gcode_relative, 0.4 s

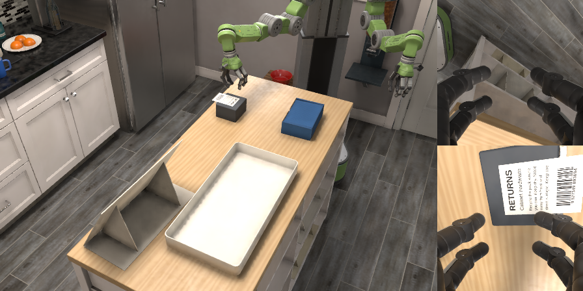R 482 -575 1031, 11 17 -98, -59 -78 -20, 50, tips 18 -33 146, 18 33 146, -18 33 147, -18 -33 147. L 549 195 1003, 14 -10 -99, 99 10 13, 40, tips 19 28 146, 18 -28 146, -18 -28 146, -18 28 147. Base. Camera 2255 -733 2133, -77 3 -64, 5 100 -1

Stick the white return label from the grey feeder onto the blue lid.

T1 G91 G1 X-14.8 Y-68.7 Z-2.9 A2.0 B-1.4 C3.2 S50.2
T2 G91 G1 X0.0 Y-0.3 Z0.0 A0.1 B0.0 C0.0 S40.4
